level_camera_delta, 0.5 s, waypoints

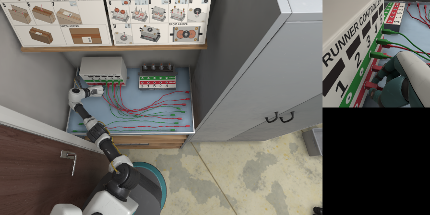R -451 1145 589, 0 78 63, 100 0 0, 0, tips 14 38 123, 16 59 125, 7 45 63, -10 43 56, -22 42 50. Base. Camera 2094, -1 94 34, 100 1 0

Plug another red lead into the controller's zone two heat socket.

R499488490499499500508t500494500i500506500m500500500r500500500l501500500 B500500500
